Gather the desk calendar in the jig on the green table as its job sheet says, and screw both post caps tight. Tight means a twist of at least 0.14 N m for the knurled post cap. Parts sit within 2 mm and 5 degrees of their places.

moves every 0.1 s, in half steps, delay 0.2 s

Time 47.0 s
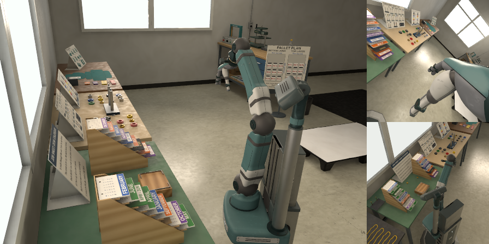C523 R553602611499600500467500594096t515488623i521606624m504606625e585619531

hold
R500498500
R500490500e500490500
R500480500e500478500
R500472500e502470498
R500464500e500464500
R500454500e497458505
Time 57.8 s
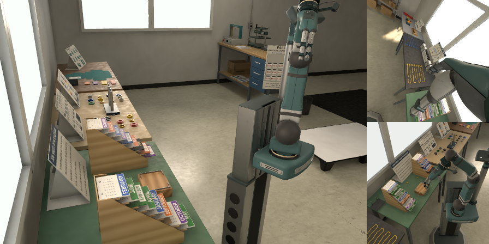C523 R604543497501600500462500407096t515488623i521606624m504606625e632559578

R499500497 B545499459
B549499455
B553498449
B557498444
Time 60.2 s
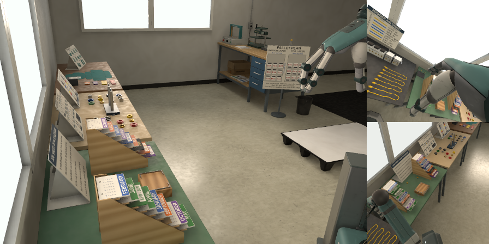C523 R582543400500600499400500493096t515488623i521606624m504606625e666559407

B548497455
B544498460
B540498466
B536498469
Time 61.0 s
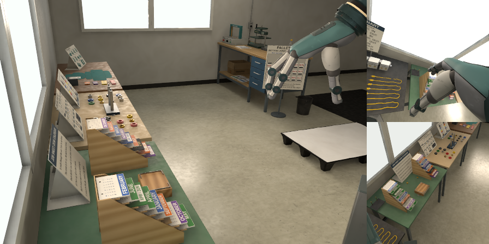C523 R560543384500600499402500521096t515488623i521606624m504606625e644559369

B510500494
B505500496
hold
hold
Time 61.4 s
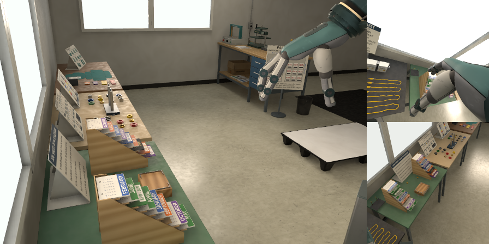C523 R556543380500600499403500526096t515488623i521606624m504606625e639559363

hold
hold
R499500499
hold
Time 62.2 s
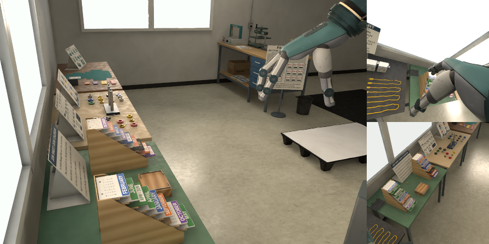C523 R555543380500600499403500526096t515488623i521606624m504606625e639559362

R425558539493516504500
R422562542493518507500
R422564542493518507500
R425564541493516507500
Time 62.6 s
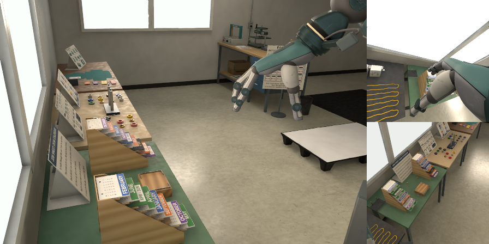C523 R542553387497600495407499536096t515488623i521606624m504606625e637559362

R425566541493516510500
R426568540493516510500
R427570539493516510500
R430572539492516512500
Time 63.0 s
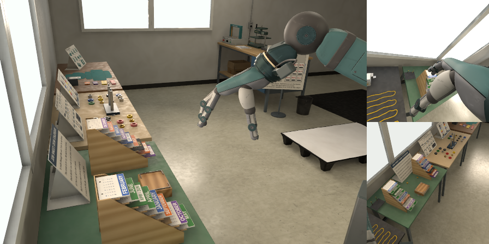C523 R525567395491599490412496548096t515488623i521606624m504606625e631558364

R432574537492518512500
R434578537492516514500
R436580536492516514500
R439582535492516514500
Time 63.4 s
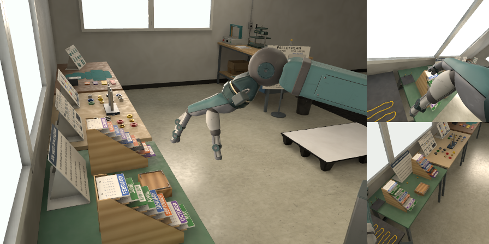C523 R510582403482597486419494559096t515488623i521606624m504606625e624558366

R440584534490518516500
R444588532490518516500
R447588532490516516500
R448590531489516517500
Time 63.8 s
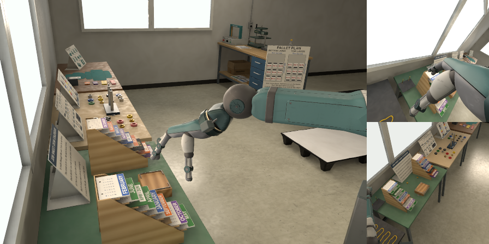C523 R497598409472595482426491567096t515488623i521606624m504606625e616558369

R450592530488516519500
R451594528489516520500
R451594528489516520500
R451594528488516519500
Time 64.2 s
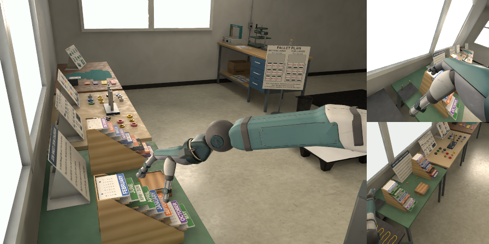C523 R483620416458588479438489578096t515488623i521606624m504606625e606560374

R451594528488514519500
R451594528488514519500
R453594529488514519500
R453594529488514519500
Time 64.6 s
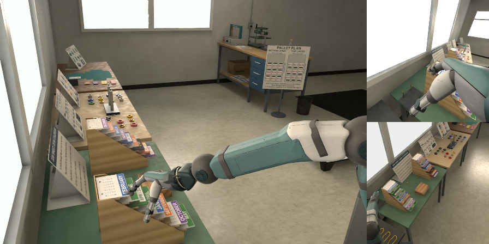C523 R472640422444579477448489585096t515488623i521606624m504606625e592565380

R451596528488512519500
R451594528486512520500
R453594529486512520500
R453596529486512520500
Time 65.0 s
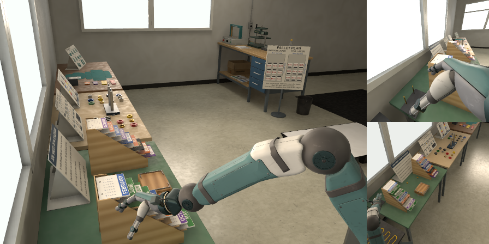C523 R461660427432569475458491590096t515488623i521606624m504606625e575575387

R451596528486510520500
R451594525488510519500
R451590522489508517500
R447584515490506516500
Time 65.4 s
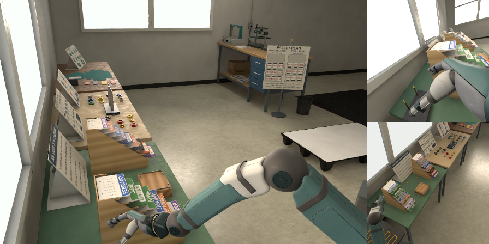C523 R450680433421556475467495594096t515488623i521606624m504606625e560592394

R446576507492502512500
R446566498496500507500
R446558493497498506500
R447550489497496503500
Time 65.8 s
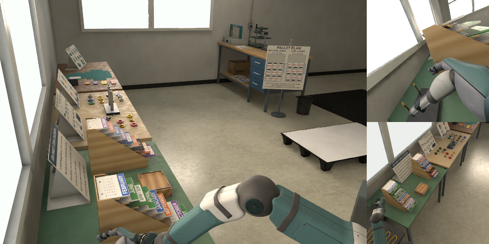C523 R438697436415546474470499596096t515488623i521606624m504606625e549613398

R453544486500496500500
R466530490
R479518493501498501500
R489508497
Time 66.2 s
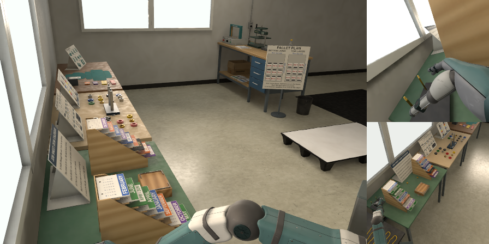C523 R428708433415543471468500595096t515488623i521606624m504606625e544631397

R497504500500500500500
hold
hold
hold
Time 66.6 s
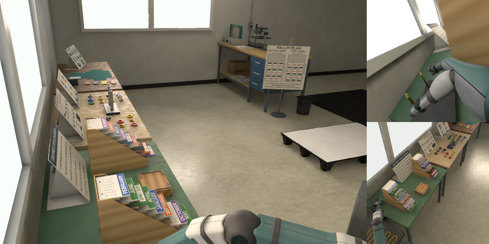C523 R424711432415543470467500594096t515488623i521606624m504606625e543636397

R484506496
R470514494500498500500
R467518491500498500500
R472514492500498500500
R474512492500498500500
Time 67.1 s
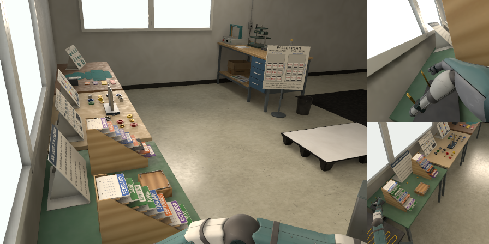C523 R420713431415544470466500594096t515488623i521606624m504606625e543641396

R476512494
R487508496
hold
R500498500
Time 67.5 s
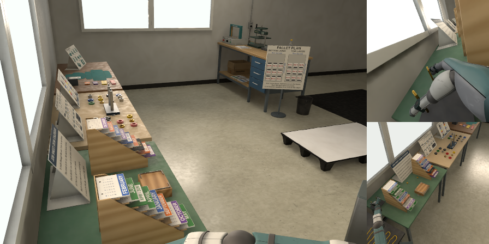C523 R414716429416544468465500594096t515488623i521606624m504606625e543653394

hold
R500502500500500500500
hold
Rt500505501i500495501m500495500
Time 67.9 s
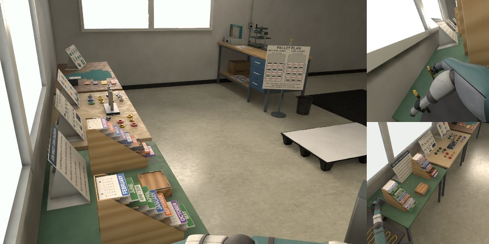C523 R414716429416544468464500593096t515488623i521606624m504606625e543654394

hold
Rt500505501i500493501m500495500
Rt500506500i500494500m500495500
Rt500506500m500495500
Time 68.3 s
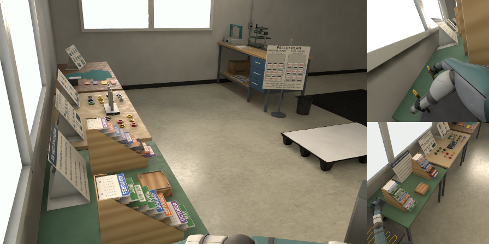C523 R414716429416544468465500593094t515492624i521601625m504602625e543654394

Rt500505500i500496500m500495500
Rt500501500i501500500m500495500
Rt500499500i500501500m500495500
Rm500495500
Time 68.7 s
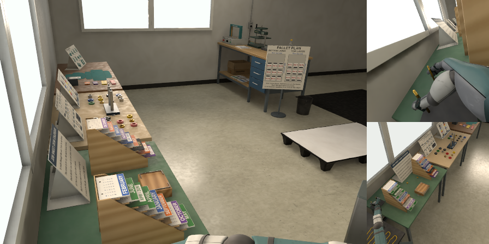C523 R414716429416544468465500593083t515498624i521595625m504596625e543654394

Rt500508501i500496501m500499500
Rt500522501i500487501m500496500
Rt501533499i499480501m500492500
R500494500t501534498i499478500m500489499
R503470500t502534497i499478500m500488499
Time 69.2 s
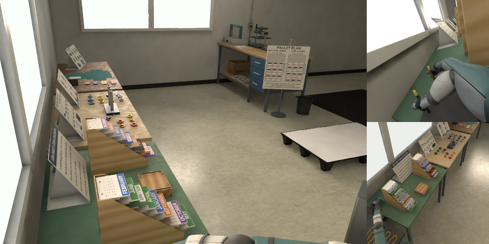C523 R414716429416543468465500593079t515500624i521594626m504593625e543654394

R507442498
R518418495
R532408489500500500500
R541400486
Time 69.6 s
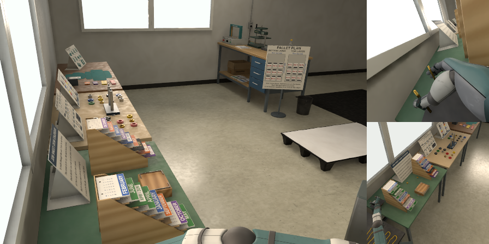C523 R414710429416543468465500594074t515502624i521592625m504591625e542646394

R542398485
R542398485
R542400485
R543400483500500500500
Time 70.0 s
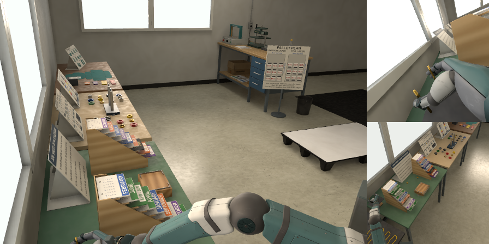C523 R423689427415543468465500594074t515502624i520592625m504591625e546618394

R543400483
R542400485
R542400488
R544404503499502499500
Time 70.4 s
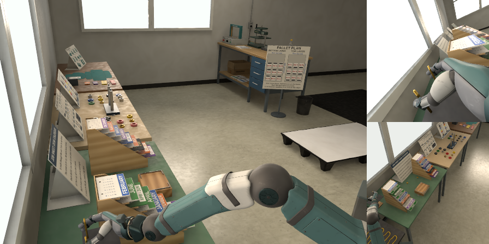C523 R432668424415542469465500594074t515502624i520592625m504591625e555596390

R547412526500506500500
R544438558500510500500
R537464583499514499500
R531484598500516500500
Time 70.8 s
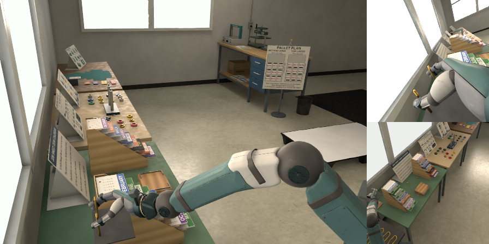C523 R442647426414542471468500595074t515502624i520592625m504591625e568581388

R531494604500516500500
R531498607500516500500
R531496607500516500500
R531496607500516500500
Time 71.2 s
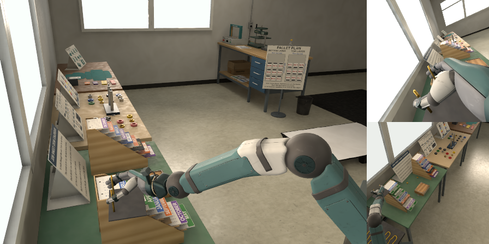C523 R450642446412542480479500598074t515502624i520592625m504591625e572580393

R531498607500516500500
R532496608501516501500
R532498608500516500500
R532496608500516500500
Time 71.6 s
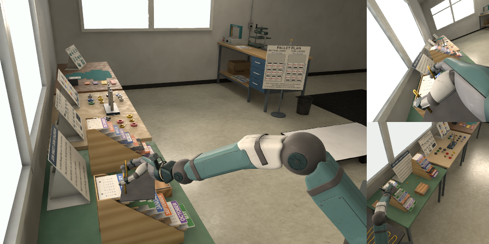C523 R456642469410542491490501600074t515502624i520592625m504591625e572583401

R532498605500514500500
R532498605501514501500
R532496605500514503500
R529496597499514501500
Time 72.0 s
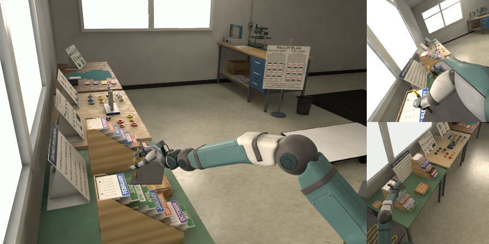C523 R462641492409542501502501600074t515502624i520592625m504591625e573589409

R526498586500510500500
R520498560501508501500
R514498535
R507498515500502500500
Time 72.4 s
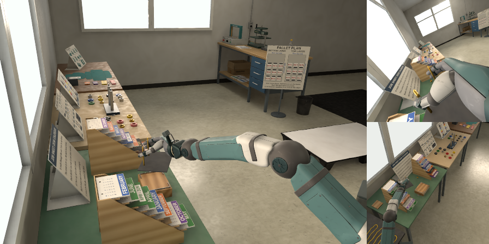C523 R467641513409541509511501599074t515502624i520592625m504591625e572597418

hold
hold
hold
hold
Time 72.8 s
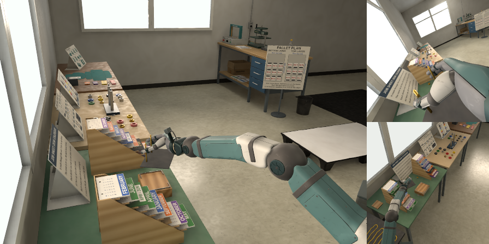C523 R469641517410541511513501599074t515502624i520592625m504591625e572600420

R503498503 B497500504
B490500515
B479499530
R501500499 B468499545
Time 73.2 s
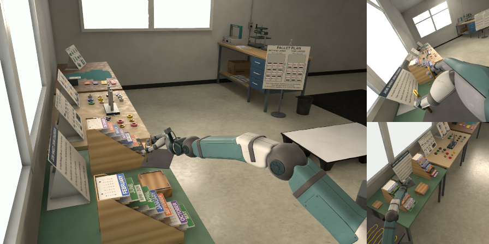C523 R469641517409541511513501599074t515502624i520592625m504591625e573600420

B460498555
R500500500 B455497564
B451497569
B451497568
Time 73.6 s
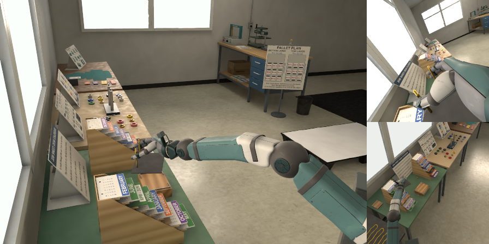C523 R458641504409541497497501600074t515502624i520592625m504591625e575600423

B453497565
B459498558
Rt504533497i501479500m499491499 B466498546
B476499533
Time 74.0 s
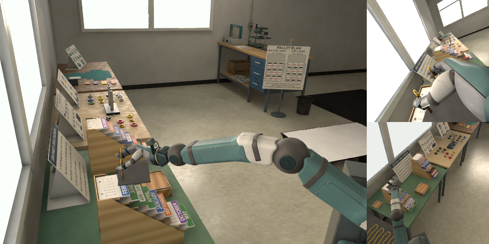C523 R447641483411541479477501597074t515502624i520592625m504591625e577600428

R500498500 B487499517
B494500505
R501500497 B492500501
B484500501
